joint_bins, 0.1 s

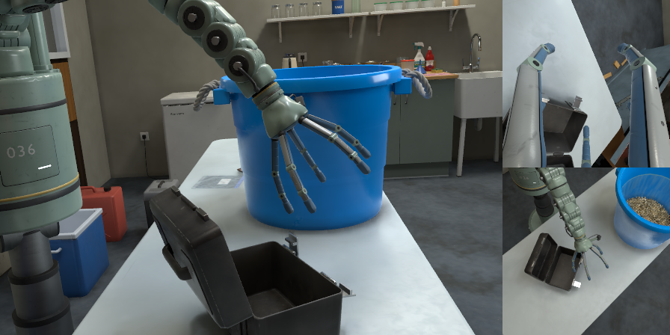R joints -25 26 -4 13 4 5 69, 669 392 251, 46 30 -84, 74 -65 17, 182, tips 0 -100 191, 95 -31 192, 59 81 191, -59 81 192, -95 -31 192. Torso joints 343. Camera 1245 -320 531, -73 64 -25, 67 74 -7

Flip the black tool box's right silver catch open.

128 128 128 128 128 128 128 255 128 128 128 128 128 128 128 128 128 128 128 128 128 128 128 128
